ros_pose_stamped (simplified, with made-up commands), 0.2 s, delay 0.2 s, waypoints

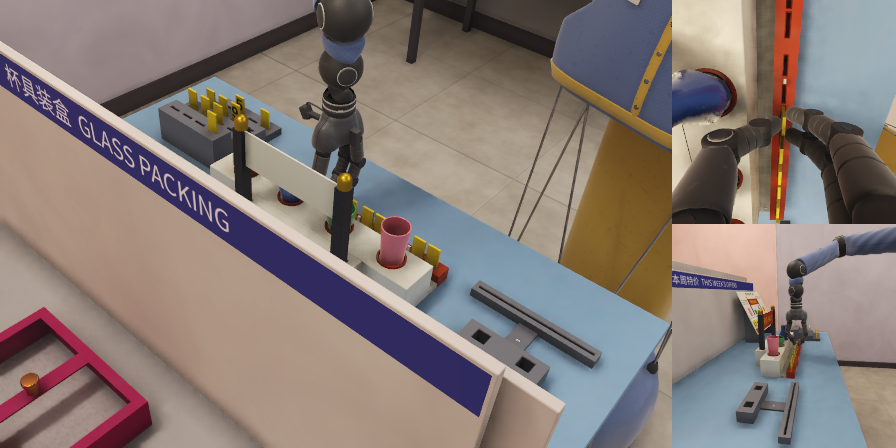R 669 -215 75, -2 -1 -100, -97 -25 2, 3, tips 0 -14 176, 15 12 178, -15 12 178. Base. Camera 1329 681 942, -45 -61 -65, -83 56 6
pose: {position: {x: 0.6692, y: -0.2150, z: 0.0751}, orientation: {x: 0.792, y: -0.611, z: -0.005, w: 0.009}}
gripper: {position: 0.0032}
thumb: {thumb_x: 0.0000, thumb_y: -0.0139, thumb_z: 0.1764}
index: {index_x: 0.0152, index_y: 0.0118, index_z: 0.1783}
middle: {middle_x: -0.0152, middle_y: 0.0118, middle_z: 0.1783}
base: {forward: 0.0000, left: 0.0000, turn_left: 0.000}

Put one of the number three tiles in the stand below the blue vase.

pose: {position: {x: 0.6639, y: -0.2236, z: 0.1022}, orientation: {x: 0.794, y: -0.608, z: -0.006, w: 0.008}}
gripper: {position: 0.0118}
thumb: {thumb_x: 0.0000, thumb_y: -0.0189, thumb_z: 0.1764}
index: {index_x: 0.0152, index_y: 0.0168, index_z: 0.1783}
middle: {middle_x: -0.0152, middle_y: 0.0168, middle_z: 0.1783}
base: {forward: 0.0000, left: 0.0006, turn_left: 0.000}
